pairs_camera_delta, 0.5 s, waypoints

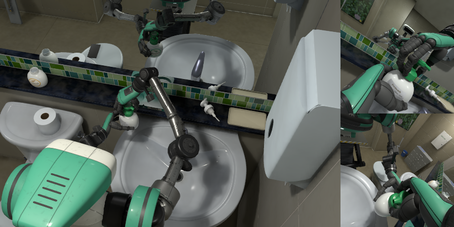R -183 -9 1456, -1 60 80, -97 20 -16, 39, tips 15 19 124, 21 72 125, 3 74 126, -12 67 122, -28 68 109. L -183 25 1509, 93 -4 37, 23 85 -47, 78, tips 13 -1 125, 21 -98 126, 3 -89 125, -12 -91 122, -27 -92 108. Base. Camera 2310, 1 -59 -80

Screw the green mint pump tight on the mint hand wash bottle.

R: position x=-6 y=-1 z=+1 rotation rx=-0.8 ry=+33.3 rz=+44.6 grip=-15 thumb thumb_x=+3 thumb_y=+29 thumb_z=-8 index index_x=-1 index_y=-18 index_z=-4 middle middle_x=+1 middle_y=-12 middle_z=-3 ring ring_x=+0 ring_y=+0 ring_z=+0 little little_x=+0 little_y=+0 little_z=+0 | L: position x=+0 y=+0 z=-1 rotation rx=+0.9 ry=-13.3 rz=-17.7 grip=-15 thumb thumb_x=+4 thumb_y=-38 thumb_z=-4 index index_x=-1 index_y=+15 index_z=+2 middle middle_x=+1 middle_y=+10 middle_z=-1 ring ring_x=+0 ring_y=+0 ring_z=+0 little little_x=+0 little_y=-2 little_z=+0 | base forward=+0 left=+0 turn_left=+0.0
